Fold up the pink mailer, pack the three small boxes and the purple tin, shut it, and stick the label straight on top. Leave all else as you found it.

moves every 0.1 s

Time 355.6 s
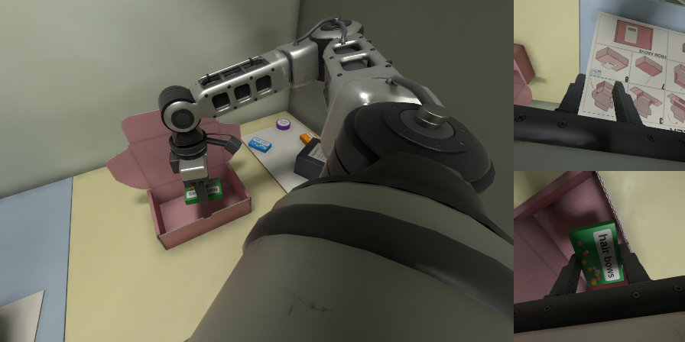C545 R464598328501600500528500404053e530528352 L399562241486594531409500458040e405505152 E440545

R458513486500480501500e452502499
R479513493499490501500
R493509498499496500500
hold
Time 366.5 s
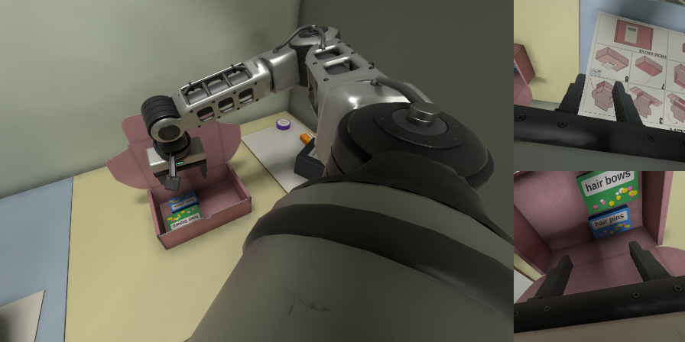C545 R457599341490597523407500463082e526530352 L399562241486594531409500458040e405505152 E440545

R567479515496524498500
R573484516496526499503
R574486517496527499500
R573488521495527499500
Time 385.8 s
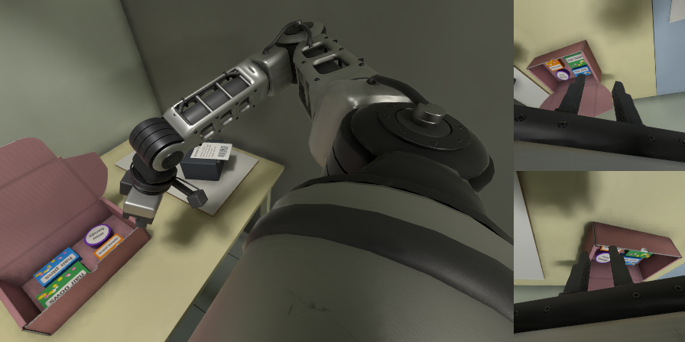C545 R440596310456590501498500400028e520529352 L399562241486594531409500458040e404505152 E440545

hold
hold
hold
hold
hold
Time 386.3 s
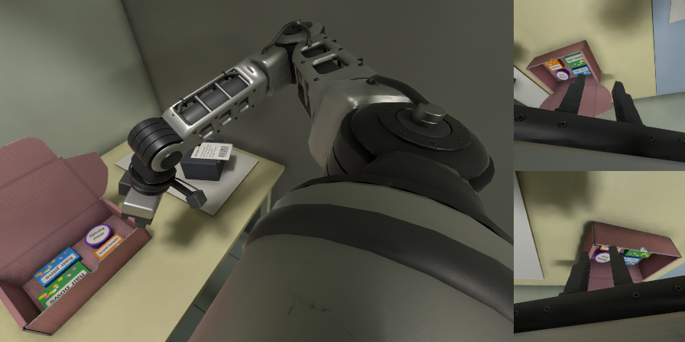C545 R439596310456590501498500400028e519529352 L399562241486594531409500458040e405505152 E440545

E508500
E532500
E565500
E597500
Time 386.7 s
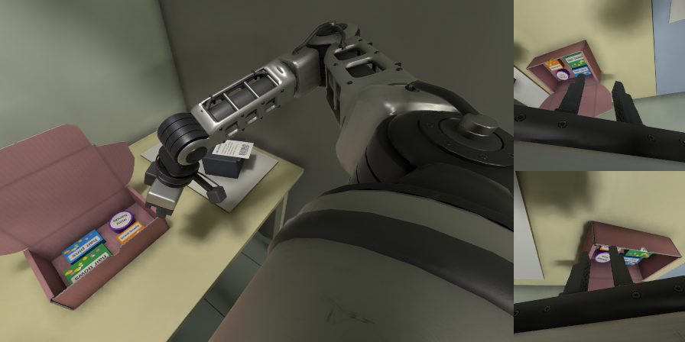C545 R453596318457590508482501402028e539529347 L402562256491594533404500473040e394505168 E449545

E616501
E617501
E599501
E566500
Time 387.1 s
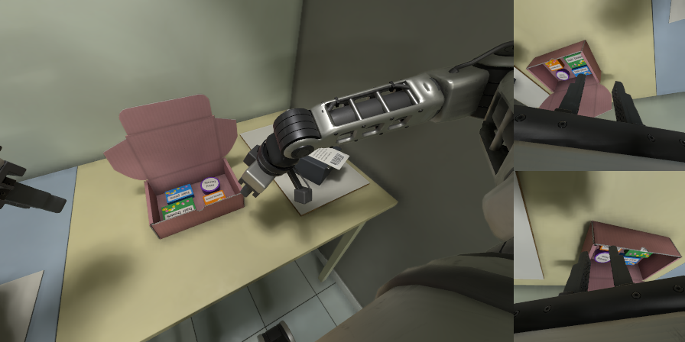C546 R499595329465590527440501420028e588529316 L425562297507594534402500520040e377505222 E476546

hold
hold
hold
hold
hold
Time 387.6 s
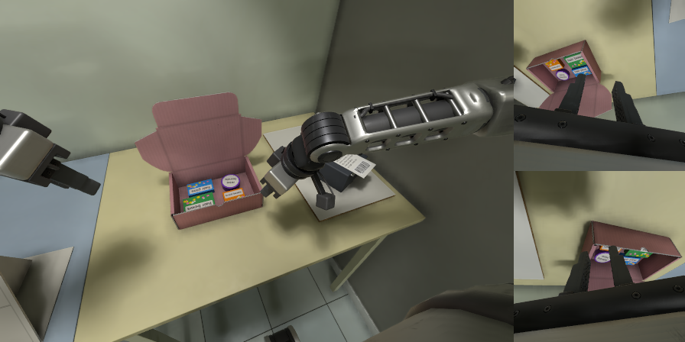C545 R507595329467590530434500425028e595529309 L431562303509594533404500527040e377505231 E481546

hold
R507497512500494500500 L497503514501508499500
R515495525500486501500 L495506528503517499494
R522493536500481501500 L493508540504524498500
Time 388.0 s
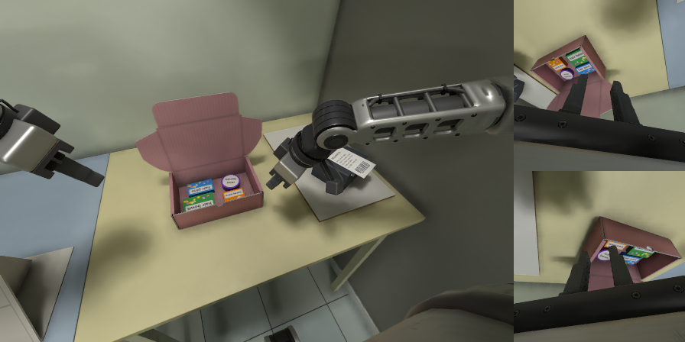C545 R511594336463590525444500417028e598528306 L430563311516593533410500543034e377507234 E481546

R526491541501478501500 L492508547505529498500e503522526
R525489543501476502500 L491510549505530497496e505530531
R516487540501476502500 L491511547504529496500e510528535
R506485536501477501500 L491510545503528496500
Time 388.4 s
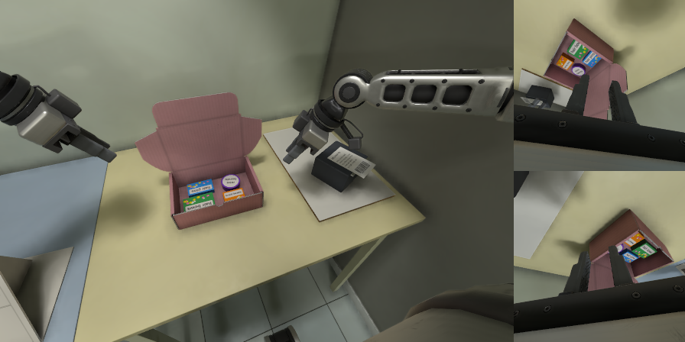C545 R520589353455588512474500403028e602527303 L426568331534590527436501576030e380518247 E481546

R501483533501478501500 L492508544504528497500
R493479533500477501500e472504522 L493508538504524497500
R481473534500476501500 L495506530503519498500
R472470533500475501500 L495505524502515498500
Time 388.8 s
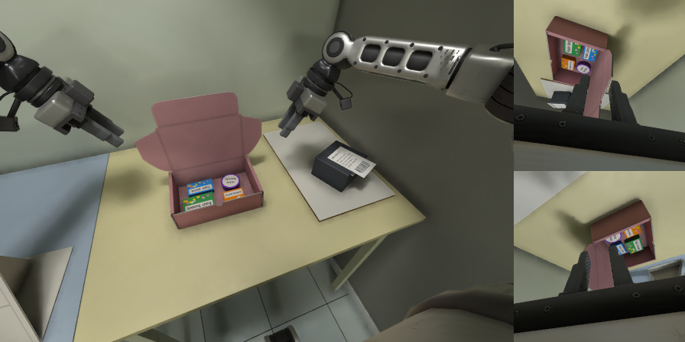C545 R515579368452587495509499400028e589527313 L423570346546587517464500593030e390524263 E481546

R473472529501478502500 L497502516501509499500
R478478523501482502500
R488487514501489501500
R495494506 L499500500501500500500
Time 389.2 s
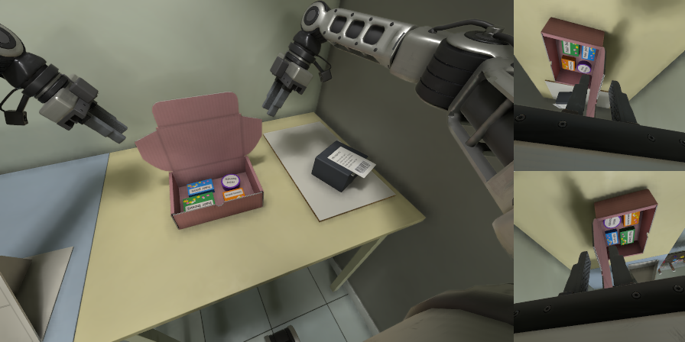C545 R507571375452586484531500405028e569526321 L423571349547587515469500595030e396525268 E481546

hold
hold
R492515500498500499497 L508515504498500499495
R484529499497500498488 L515529508496500499486
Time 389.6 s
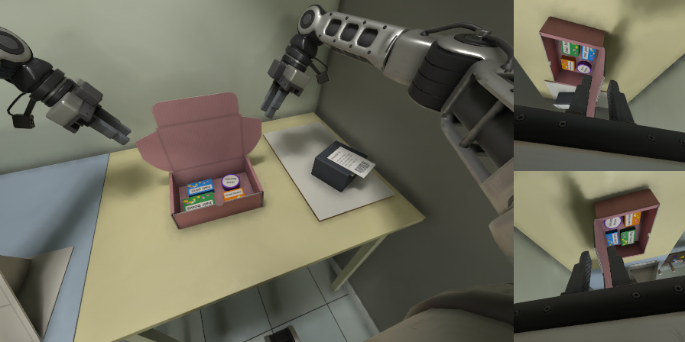C545 R504575376453587483531498405016e566527322 L425575350548586514469502595016e397527270 E481546

R483532498497500499500 L515531509
R488522498498501500484 L511522506499499500484e510507509
R494511499 L507511503
R496507498 L505507501499499500500
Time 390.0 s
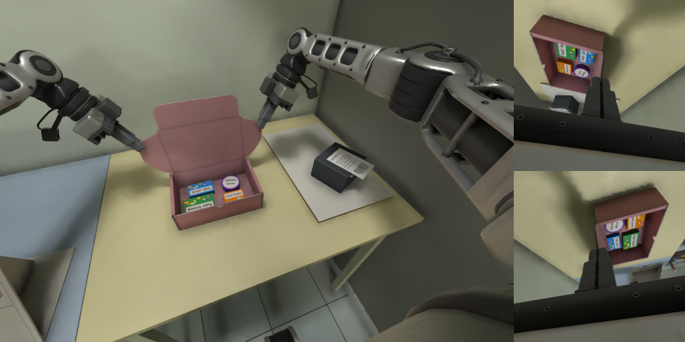C545 R501582376453586482530496405001e561532323 L428582353548587513468503595001e401531274 E481545

R496507496501506500500 L506507498500494500500
R497507492502514500500 L508507495501487501500
R498507487503522500500e542496490 L510508490502478502500
R498508484503529500500 L512508488503471501500
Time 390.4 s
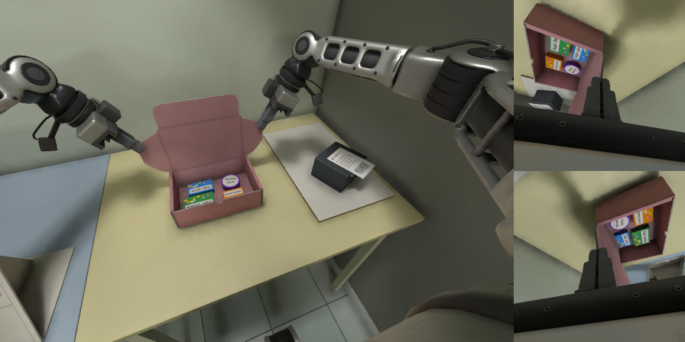C545 R502582373450586497506501400001e573530321 L429581350542587528445499584001e393529266 E481546

R497508482503532501500 L514508486503469501500e478484475
R496508482503532501500 L515508487503469500500
R495508483503530502500 L516508488503470500500
R494508484502529502500 L516508489503472499500
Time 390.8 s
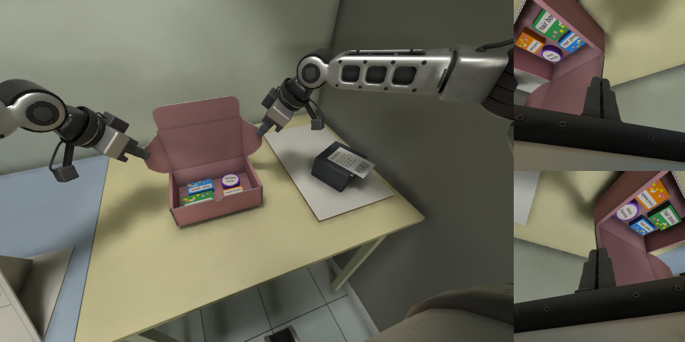C545 R501582367451584523465505406001e587526314 L433582345525584548416494554001e385522257 E481546

R493508485501529503500 L516509491502472499500e503500504
R492509485501529503500e497509502 L516510492502471498500e504519508
R491510485502530504500e493525504 L517510493504470498500e506529512
R491510486503532505500e487528507 L517511494505469497500e512525518
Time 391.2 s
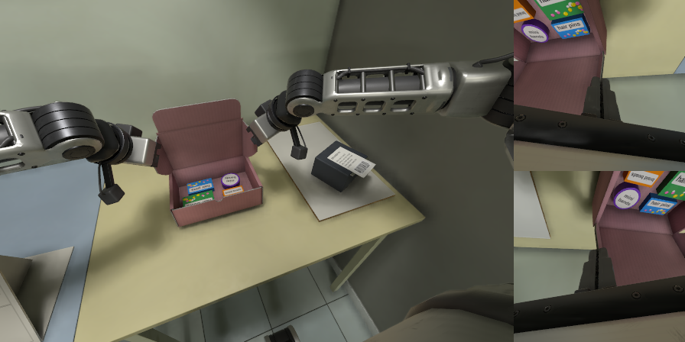C545 R499583361461579547428506431001e588529314 L439583341503579561401494512001e386526259 E481546

R490511487504532507500e479522510 L517511494507469497500
R492512487505528508500e476517510 L515513494509472497500
R494514488508523509500 L513514494511477498500
R498516488511515509500 L509516492514485500500
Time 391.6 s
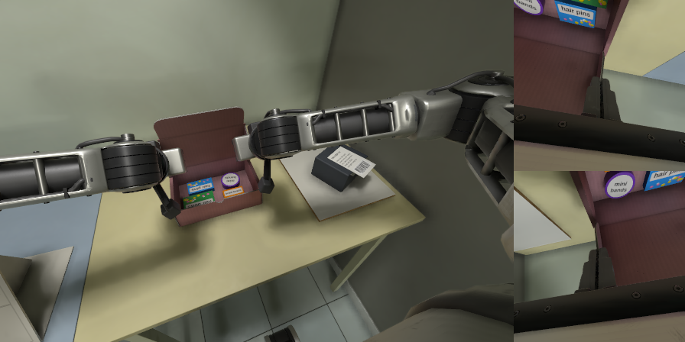C545 R495586354478565572405500470001e579537317 L446586338475565571405500467001e395534267 E481546

R501518489514507508500 L506519490516493502500
R503519489517503507500 L504520489517498504500
R504520489518501507500 L503521489518500506500
R504520490519500507500e498526492 L503521490519500506500
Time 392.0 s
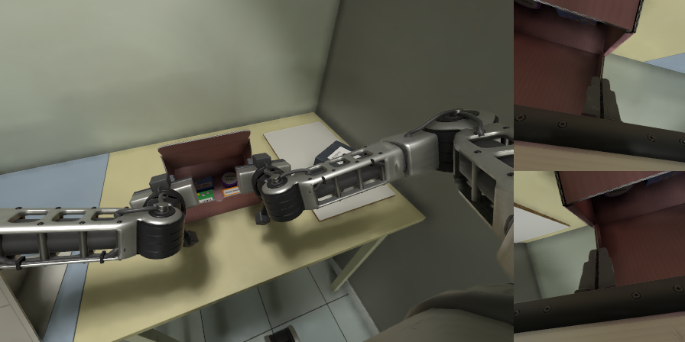C545 R496593349474539588404497473001e578550315 L448593333469539587406503465001e399546268 E481546

R503520491518500506519 L503521491518500506500
R502513494512500504500 L502515493512500504500
R501506496
hold
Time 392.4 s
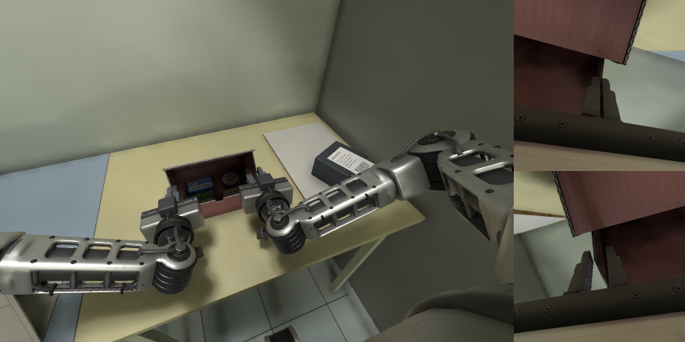C545 R497598347472524593404496473020e577558313 L448598331467523592406503466001e403554268 E481546

L500501499499500499500
R503497493499499499500
R508492484499497497504
R515485488496490489500
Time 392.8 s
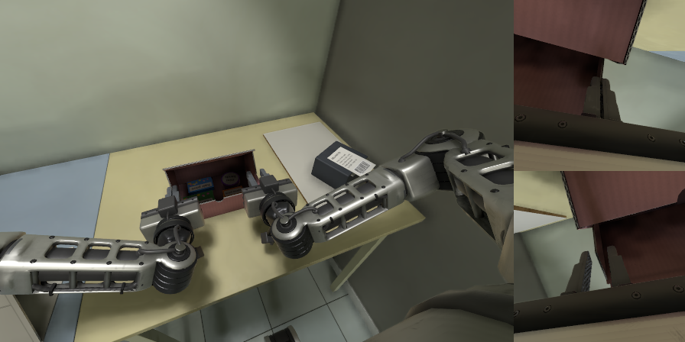C545 R499596342470527591405499469024e579557312 L448598331467523592406503466001e403554268 E481546

R521478501491481480506e548449492
R520475510489477477500e552438486
R516476512489477478500
R513478513490479479508
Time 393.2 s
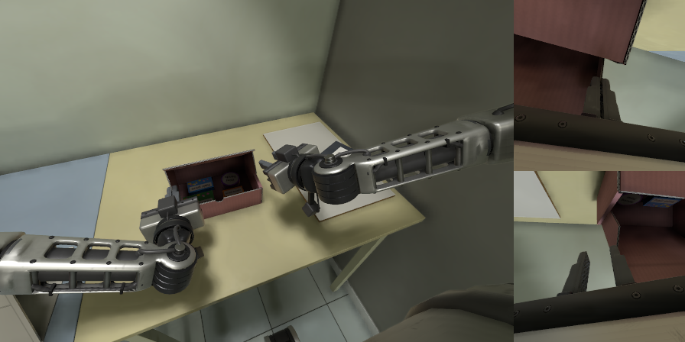C545 R506587346457549576420519443030e598535306 L448598331467523592406503466001e402554268 E481546

R506475512490480480500
R497471509491481482500
R491468507492482482500
R488470505491481481508
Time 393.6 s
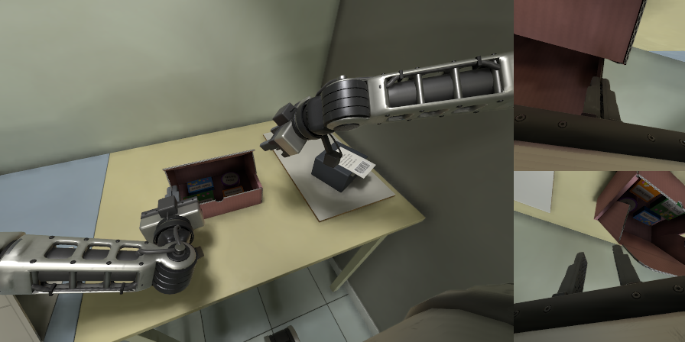C545 R506575350455570555447528420038e600519304 L448598331467523592406503466001e402554268 E481546

R478472501489479478500e469472518
R468475496488476475509e452482527
R455485488486472473500e433482531
R446495481486470472506e414481528
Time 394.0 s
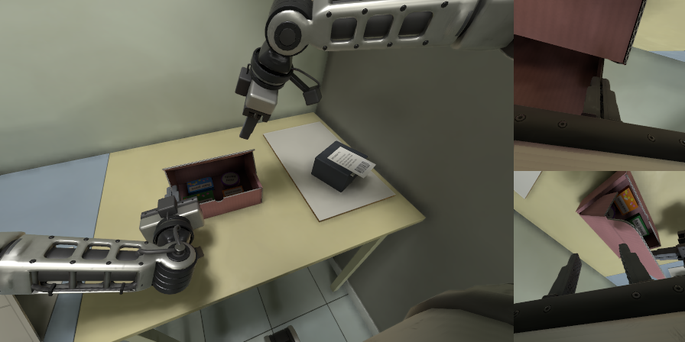C545 R491564348472593523494523403061e580508314 L448598331467523592406503466001e402554268 E481546

R440503477487471473500e403487520
R438506476488474475500e399497508
R447509478492482483500e417504499
R459511481497492492500 Le499497501
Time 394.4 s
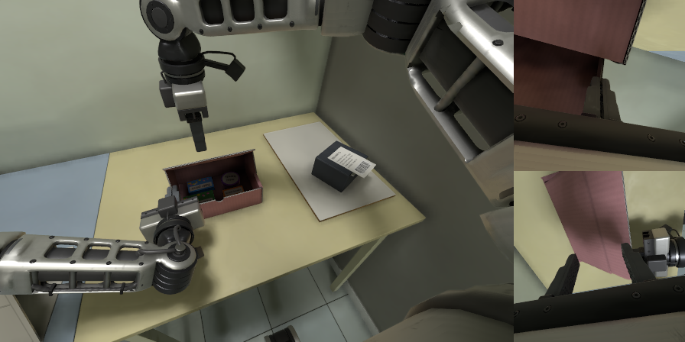C545 R467567338498600503530504405061e541506319 L449598331467523592406504466001e403554268 E481546

R477508490500498498500
R491504497
R498501500
hold
hold
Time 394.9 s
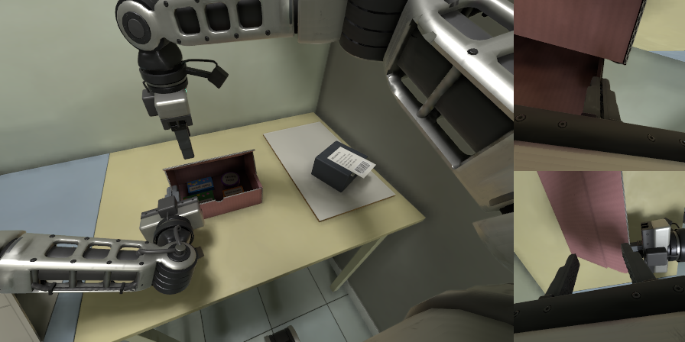C545 R463569337499600503531504405061e533507318 L448598331467523592406503466001e403554269 E481546

hold
hold
R500500501
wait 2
R500510501500499500503
R501520501
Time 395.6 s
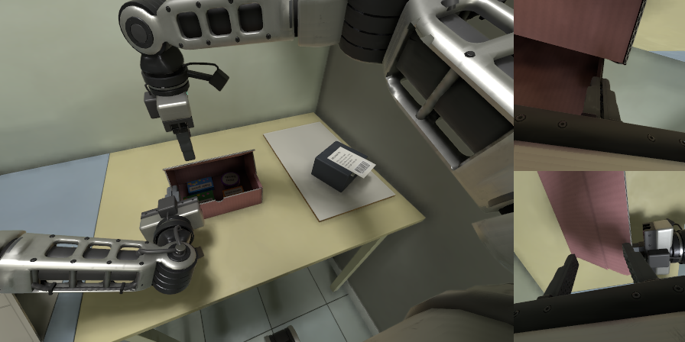C545 R463570337499600504531504405064e533508319 L448598331467523592406503466001e403554269 E481546

R502526497500499500500
R503527493
R502528496502500500500
R500527502504500501494
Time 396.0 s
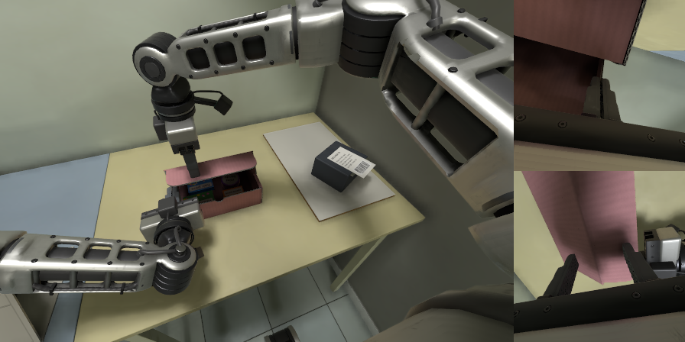C545 R464582335499600504532504405065e534513320 L448598331467523592406503466001e403554269 E481546

R499522506507500502500
R498517507509500503494e502499500
R498512507510500503500
R498508506510500503500 L500501500499500499519
